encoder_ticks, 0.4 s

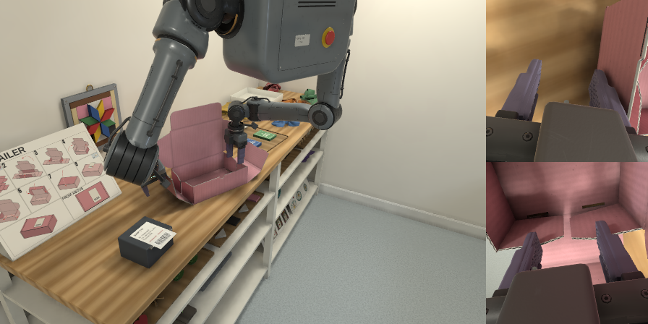R joints -7 6 -15 94 -36 -84 -39, 354 -140 927, 1 0 -100, 100 0 1, 63. L joints -15 36 -21 100 -31 -36 62, 358 232 919, 37 -27 -89, -11 -96 25, 56. Torso joints 771. Base. Camera -616 671 1586, 66 -58 -47, -65 -76 3
1974,2112,1879,3114,1642,1089,1607,63,1883,2460,1806,3181,1697,1641,2751,56,771,0,0,2048

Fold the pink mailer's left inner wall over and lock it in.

1974,2113,1876,3106,1644,1095,1607,62,1901,2404,1727,3276,1801,1436,2720,56,771,0,0,2048
